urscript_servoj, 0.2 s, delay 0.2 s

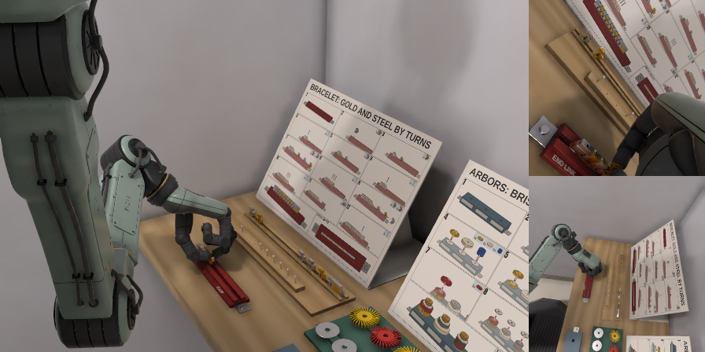R joints -65 5 105 -46 -106 48, 379 299 25, 2 -35 -94, 100 -6 5, 0, tips 22 45 128, 25 66 131, 8 54 76, -14 51 68. Torso joints 650. Camera -12 -724 756, 40 80 -45, 89 -45 -2
servoj([-1.1382, 0.0867, 1.8247, -0.8050, -1.8463, 0.8315])
rq_move(255)
set_thumb([0.022, 0.045, 0.128])
set_index([0.025, 0.066, 0.131])
set_middle([0.008, 0.054, 0.076])
set_ring([-0.014, 0.051, 0.068])
set_torso([0.650])

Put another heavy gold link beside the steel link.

servoj([-1.1449, -0.0238, 1.9239, -0.7793, -1.6994, 0.9750])
set_thumb([0.023, 0.052, 0.125])
set_index([0.026, 0.059, 0.127])
set_middle([0.008, 0.053, 0.077])
